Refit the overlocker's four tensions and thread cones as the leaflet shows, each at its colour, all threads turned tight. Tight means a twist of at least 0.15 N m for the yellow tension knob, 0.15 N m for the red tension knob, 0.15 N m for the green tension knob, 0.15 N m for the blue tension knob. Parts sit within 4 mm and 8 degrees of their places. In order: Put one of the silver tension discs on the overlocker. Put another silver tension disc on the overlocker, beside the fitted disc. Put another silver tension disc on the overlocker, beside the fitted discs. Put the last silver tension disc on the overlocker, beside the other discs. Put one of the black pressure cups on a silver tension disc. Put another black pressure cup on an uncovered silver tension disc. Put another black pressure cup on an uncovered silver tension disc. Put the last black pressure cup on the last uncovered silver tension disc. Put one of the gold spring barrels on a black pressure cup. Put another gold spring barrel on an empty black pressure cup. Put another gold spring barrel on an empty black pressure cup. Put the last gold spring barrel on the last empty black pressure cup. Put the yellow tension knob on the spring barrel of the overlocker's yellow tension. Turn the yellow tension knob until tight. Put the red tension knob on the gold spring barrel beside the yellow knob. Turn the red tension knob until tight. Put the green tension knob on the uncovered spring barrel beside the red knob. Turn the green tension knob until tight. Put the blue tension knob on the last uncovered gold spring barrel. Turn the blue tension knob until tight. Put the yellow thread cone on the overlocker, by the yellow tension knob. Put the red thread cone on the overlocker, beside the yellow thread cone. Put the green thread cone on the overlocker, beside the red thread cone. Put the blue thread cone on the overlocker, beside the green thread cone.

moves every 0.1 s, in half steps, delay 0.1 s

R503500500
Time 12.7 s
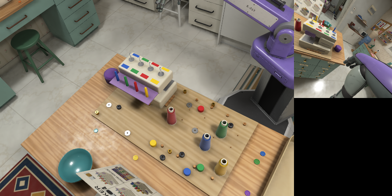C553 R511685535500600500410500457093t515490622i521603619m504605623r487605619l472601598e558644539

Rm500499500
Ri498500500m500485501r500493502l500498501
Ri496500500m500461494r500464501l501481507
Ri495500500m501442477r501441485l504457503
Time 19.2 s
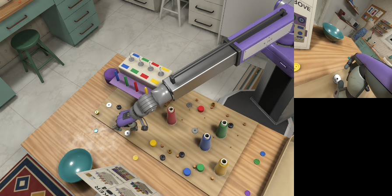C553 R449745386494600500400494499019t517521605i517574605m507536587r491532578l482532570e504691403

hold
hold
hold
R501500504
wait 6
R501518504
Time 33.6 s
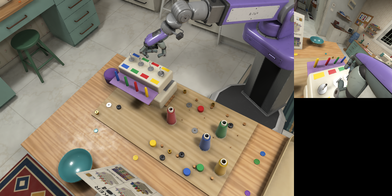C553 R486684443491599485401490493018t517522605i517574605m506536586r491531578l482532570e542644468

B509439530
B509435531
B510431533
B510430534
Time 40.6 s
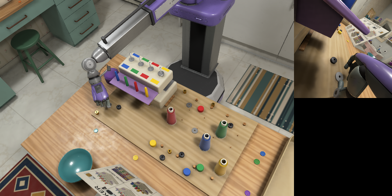C553 R421752429502600495535494406019t517521605i517575605m506537586r491531578l482532570e425699474

R501518502
R501508502
hold
R501502502t500501500i500498500
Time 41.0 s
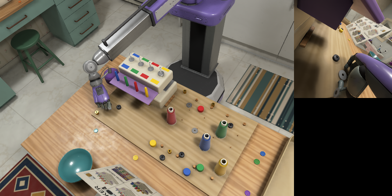C553 R421754429502600495535494406019t516522605i517575605m506537586r491531578l482532570e425701473

Rt501505500i501495500
Rt501508499i501491499
Rt501506500i500499500
Rt501503499i500498499m500499499r500500498l501500500
Rt501504498i501497498m500498496r501499496l501499496
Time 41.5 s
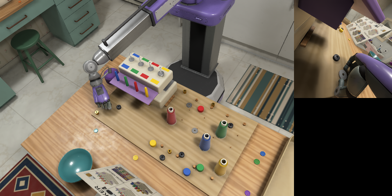C553 R421754429502600495535494406012t517526604i517569605m506537586r491531578l482532570e425701474

Ri501495498l502499496
Rm500498496r500499496l502499496
Rt500503500i500497500m500498496r500499496l501500496
Rm500499496r500499496l501499496
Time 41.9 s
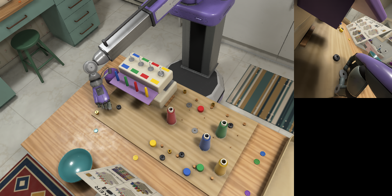C553 R421755429502600495535494406007t517528603i518566604m506534582r492530574l483531565e425701473

Rm500499496r500499496
Rt500504499i500497499m501499496r500499496l500500497
Rm500499496r500499496
Rt501505499i501496499r500500496
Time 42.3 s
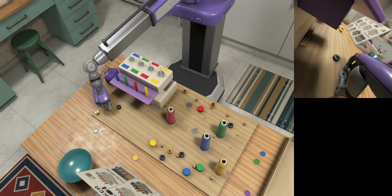C553 R421754429502600495535494406005t517529604i518565604m507533577r492529570l483531561e425701474

Rm500500497r500500496l500500499
Rm500500497r500500496l501500498
hold
R501500502m500500497r500500496
R501498502
hold
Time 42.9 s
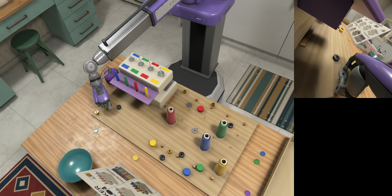C553 R421754429502600495535494406004t518529604i518565604m507533571r492529565l483531557e425701474

hold
R501496502
hold
R501494502
R500490503t500505498i500495498m500500499
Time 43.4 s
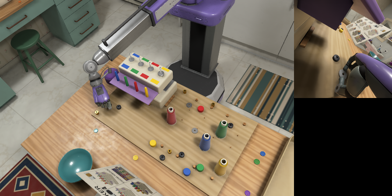C553 R421754429502600495535494406004t518530604i518565605m507533571r492529565l483531557e425701474

R500484503
R500474503
R501462502
R501448502
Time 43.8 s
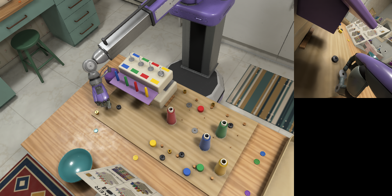C553 R421751429502600495535494406004t518530604i518565605m507533570r492529565l483531557e425699474

R501434502
R502420503
R502410503
R505400504500500497500
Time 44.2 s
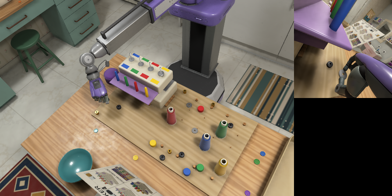C553 R421737429502600495535494406004t518530604i518565605m507533570r492529565l483531557e426684474

R506388505
R512384506501500494500
R523384508501500494500
R540394510500502493500
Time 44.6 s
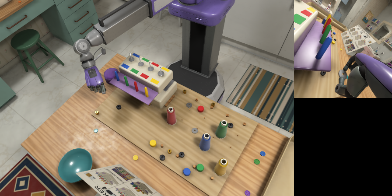C553 R423715430504600495534494406004t518530604i518565605m507533570r492529565l483531557e427665475

R560404513500504493500
R576418515501506492500
R590432517501508492500
R600448520501510494500
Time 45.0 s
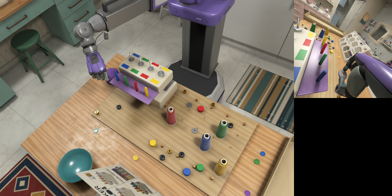C553 R436697432509599495531493405004t518530604i518565605m507533570r492529565l483531557e439651478

R606456525501510494500
R609466529500510493500
R608470531500510493500
R608476534500510493500
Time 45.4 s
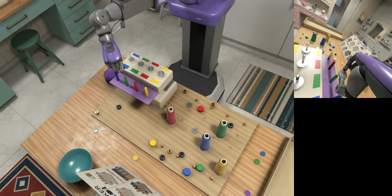C553 R457689436512599494523492403004t518530604i518565605m507533570r492529565l483531557e460646485

R606480538501510494500
R596492538501508494500
R580506533501506494500
R554520525499504496500
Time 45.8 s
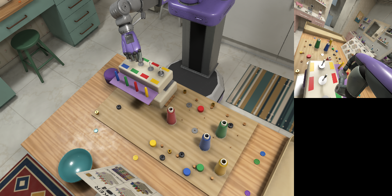C553 R476686442514599494517491402004t518530604i518565605m507533570r492529565l483531557e475645492

R527528512
R506524505
R498516501
R497508502
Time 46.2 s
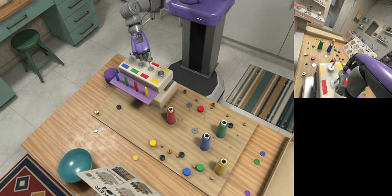C553 R483691445516598493515491402004t518530604i518565605m507533570r492529565l483531557e481650495

hold
R500498503
hold
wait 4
R500506503
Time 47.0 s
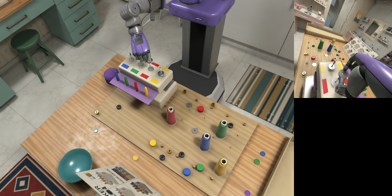C553 R483692445516598493515491402004t518530604i518565605m507533570r492529565l483531557e481651495

R500514503
R500516503
R498510501t499505497
R498508501
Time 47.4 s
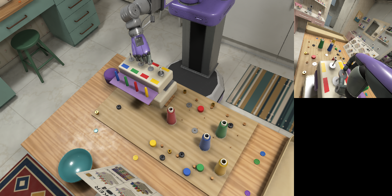C553 R483695445516598493515491402004t518530604i518565605m507533570r492529565l483531557e481653495

R500506503
R500504503
hold
hold
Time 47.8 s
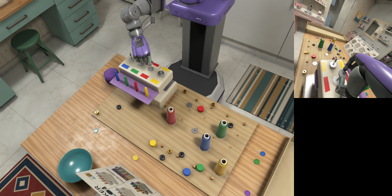C553 R483696445516598493515491402004t517530604i518566605m507533570r492529565l483531557e481654496

R498516501
R500532500
R500540500
R498538501
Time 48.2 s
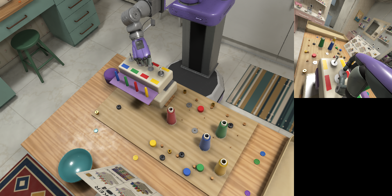C553 R483701445516598493515491402002t517531603i518564604m507533570r492529565l483531557e481658495

R500528503t501505499i501496499
R501518502
Rt501501501i500502501m500500503r499500502l500500502
Rt500495502i499508502m500501507r499501506l500500508
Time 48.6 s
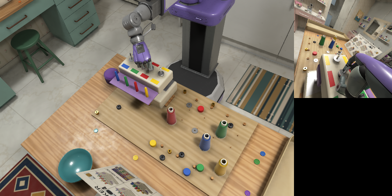C553 R483705445516598493515490402000t517532603i519561603m507532570r492529565l483531557e481662496

R500500500t499491501i498513502m500501512l499501512
Rt498491501i498512502m500503513r500503510
Rt499493500m499503510r500502507
Rt500497500i499502500r500501503l500501504
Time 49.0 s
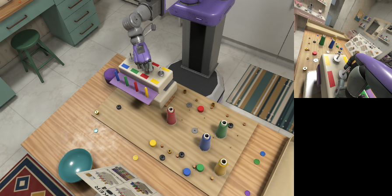C553 R483705445516598493515491402017t516523605i517574605m507535584r492531576l482532568e481662496

Rr500500502
Rm500501501l500501502
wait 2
R500488503
R500474503
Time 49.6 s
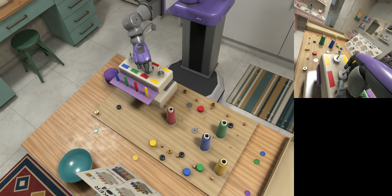C553 R483705445516598493515491402018t517522605i517574605m506536587r492531578l482533570e481661496

R498456501
R503444500t500499500i500501500
R515442494500504500500
R534450485500512503500
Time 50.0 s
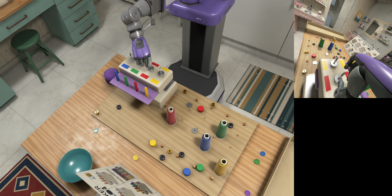C553 R484695445516598493515491402019t517521605i517575605m506536587r492531578l482533570e482653495

R563468471500522507500
R586488458502528509500
R597512453502532509500
R596530451502534509500
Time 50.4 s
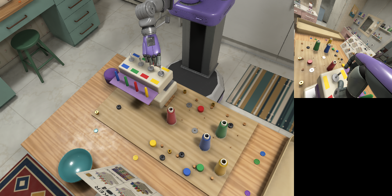C553 R496692438510599492500492400019t517521605i517575605m506536587r492531578l482533570e495650492

R588550454502536509500
R578566457502534509500
R567580463500534507500
R559588469502534506500
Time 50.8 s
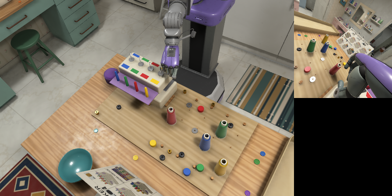C553 R514705427502600493474494404020t517521605i517575605m506536587r492531578l482533570e522660483

R551594475502534503500
R546598478502534503500
R540602483501532504500
R534600489500528503500
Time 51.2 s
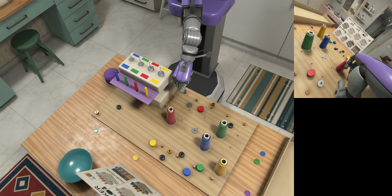C553 R524725422498600495452494412020t517521605i517575605m506536587r492531578l482533570e536676476

R522590493501520502500
R513576498500512500500
R504556499500506500500
R501538502
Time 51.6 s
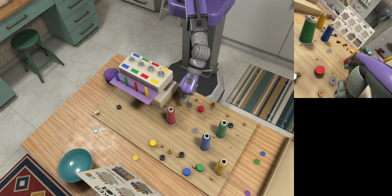C553 R527741421497600495444494418020t517521605i517575605m506536587r492531578l482533570e542689474

R500522503
R500510503
R498502501
hold
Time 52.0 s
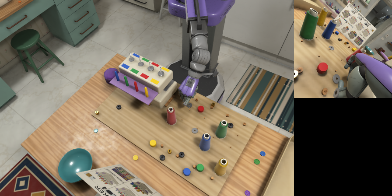C553 R527744421497600495443494418020t517521605i517575605m506536587r492531578l482533570e542691473

hold
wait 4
R500516503
R500534503
R498544501
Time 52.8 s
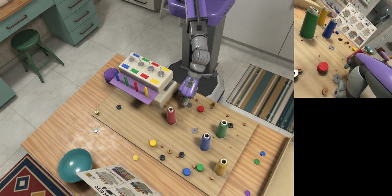C553 R527748421497600495444494418020t517521605i517575605m506536587r492531578l482533570e542694473

R498540501
R498528501
R500516503
R500508503
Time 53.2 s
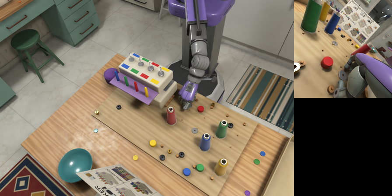C553 R527754421497600495443494418019t517521605i517575605m506536587r492531578l482533570e542699473

R500504503
R498504501t500503499i500497500
Rt501505500i501493500
Ri501490500
Ri501495500
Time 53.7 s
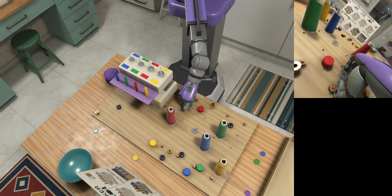C553 R527754421497600495443494418017t516523604i517573605m506536587r492531578l482533570e542700473

Rt501504500i501495500
Ri500500499
Rt501504500
Rt501505500
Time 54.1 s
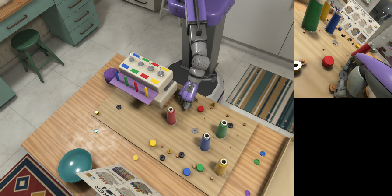C553 R527754421497600495443494418012t517525604i518566605m506536587r492531578l482533570e542700473

Rt501505500
Ri500500501
Rt501505501i500501501
Rt500502500i500498500m500500499r500500499
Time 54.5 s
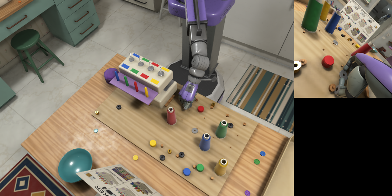C553 R527754421497600495443494418009t517528604i518567605m506536587r492531578l482533570e542700473

Rt500504499i500496498m500498496r500499496l501499497
hold
Rt501504499i501496499m500498496r500499496l502499496
Rt501504499m500498496r500499496l502499496
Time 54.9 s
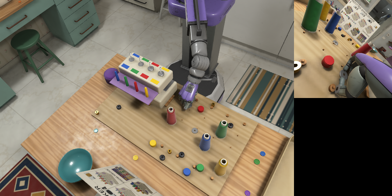C553 R527754421497600495443494418007t517528603i518565604m506535583r492530575l482532567e542700473

Rm500498496r500499496
Ri500497499m500499496r500499496l501499496
Rm501499496r500499496
hold
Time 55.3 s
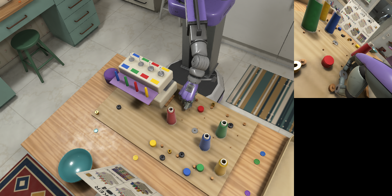C553 R527754421497600495444494418005t517529604i518565605m506533578r492529571l483530562e542700473

Rm500500497r500500497l500501499
R497500500
hold
R497498500m500500499r500500497l501500500
R498498501
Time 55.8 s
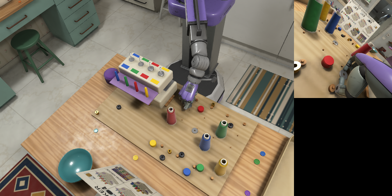C553 R527754421497600495444494418005t518529604i518566605m507533575r492529569l483531561e542700473

R498496501
hold
R498494501t500505498i501495498m500500499r499500498
R498488501m500500498r499500497l500500499
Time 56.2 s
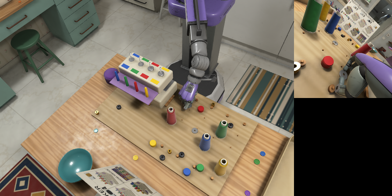C553 R527754421497600495443494418005t518529604i518566605m507533575r492529568l483531560e542699473

R500480503i501494498m500500497l500500498
R500468503
R498458504t499505498m500500497r500500497l501500499
R497444502
